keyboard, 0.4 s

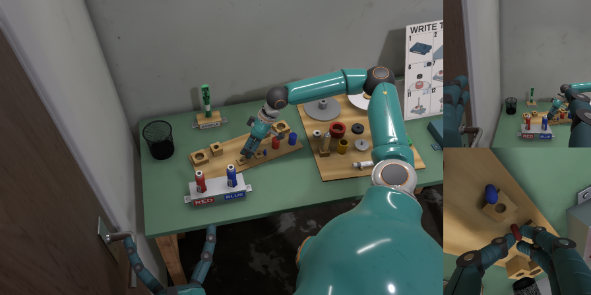R 25 1031 838, -42 89 -15, -21 -26 -94, 1, tips 0 -10 146, 12 11 148, -12 6 146. L -129 640 320, -18 -11 98, 98 3 19, 126, tips 0 75 145, 12 -74 147, -12 -74 147. Base. Camera 1068, -5 77 64, 100 6 0

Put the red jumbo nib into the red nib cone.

R> r21 w1 x1 middle 0 -1 -1
